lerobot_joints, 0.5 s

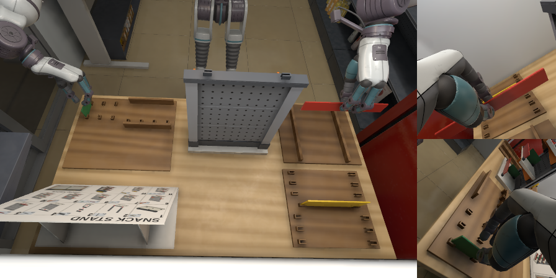R joints 43 78 -48 88 122 -63 -104, 569 -534 948, 26 3 -96, -1 100 3, 15, tips 22 40 153, 30 76 155, 6 76 155. L joints 104 70 -100 118 44 -55 65, 696 323 1144, 23 0 -97, -97 0 -23, 0, tips 21 -48 153, 29 -67 154, 5 -68 154. Torso joints 557. Base. Camera 1081 -80 1639, -46 3 -89, -1 100 4
{"right_j1.pos": 43.2, "right_j2.pos": 77.9, "right_j3.pos": -48.1, "right_j4.pos": 87.9, "right_j5.pos": 122.1, "right_j6.pos": -62.9, "right_j7.pos": -103.8, "right_grip.pos": 13, "right_thumb_x.pos": 21.7, "right_thumb_y.pos": 40.3, "right_thumb_z.pos": 153.5, "right_index_x.pos": 29.9, "right_index_y.pos": 76.1, "right_index_z.pos": 154.8, "right_middle_x.pos": 5.5, "right_middle_y.pos": 76.0, "right_middle_z.pos": 154.9, "left_j1.pos": 104.0, "left_j2.pos": 69.7, "left_j3.pos": -100.0, "left_j4.pos": 118.1, "left_j5.pos": 43.9, "left_j6.pos": -55.2, "left_j7.pos": 65.4, "left_grip.pos": 0, "left_thumb_x.pos": 21.3, "left_thumb_y.pos": -48.4, "left_thumb_z.pos": 152.7, "left_index_x.pos": 29.3, "left_index_y.pos": -67.5, "left_index_z.pos": 153.9, "left_middle_x.pos": 5.2, "left_middle_y.pos": -67.5, "left_middle_z.pos": 154.0, "t1.pos": 557.0, "forward.pos": 0.0, "left.pos": 0.0, "turn_left.pos": 0.0}

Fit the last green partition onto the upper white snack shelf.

{"right_j1.pos": 43.2, "right_j2.pos": 77.8, "right_j3.pos": -48.2, "right_j4.pos": 87.7, "right_j5.pos": 122.0, "right_j6.pos": -63.0, "right_j7.pos": -103.8, "right_grip.pos": 13, "right_thumb_x.pos": 21.7, "right_thumb_y.pos": 40.4, "right_thumb_z.pos": 153.5, "right_index_x.pos": 29.9, "right_index_y.pos": 76.0, "right_index_z.pos": 154.9, "right_middle_x.pos": 5.5, "right_middle_y.pos": 75.9, "right_middle_z.pos": 154.9, "left_j1.pos": 110.0, "left_j2.pos": 66.3, "left_j3.pos": -96.8, "left_j4.pos": 127.9, "left_j5.pos": 50.3, "left_j6.pos": -69.0, "left_j7.pos": 70.5, "left_grip.pos": 0, "left_thumb_x.pos": 23.4, "left_thumb_y.pos": -65.8, "left_thumb_z.pos": 146.6, "left_index_x.pos": 29.0, "left_index_y.pos": -57.3, "left_index_z.pos": 149.8, "left_middle_x.pos": 5.7, "left_middle_y.pos": -62.1, "left_middle_z.pos": 151.6, "t1.pos": 557.0, "forward.pos": 0.0, "left.pos": 0.1, "turn_left.pos": 0.0}
